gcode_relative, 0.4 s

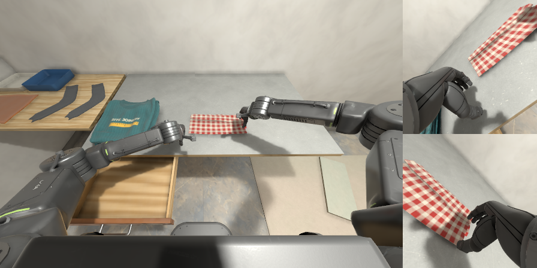R 602 -211 898, 1 0 -100, 100 0 1, 50, tips 13 8 104, 18 71 106, 3 71 105, -11 71 102, -23 73 92. L 517 94 867, 3 0 -100, -100 1 -3, 50, tips 12 -8 104, 18 -71 105, 3 -70 105, -10 -71 102, -23 -73 91. Base. Head 0 52. Camera 129 -1 1401, 61 0 -79, 0 -100 0

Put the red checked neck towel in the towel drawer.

T1 G91 G1 X20.8 Y-9.0 Z-35.9 A0.1 B-0.3 C0.5 S50.1
T2 G91 G1 X71.8 Y-33.6 Z-14.5 A-0.1 B0.5 C0.3 S50.2
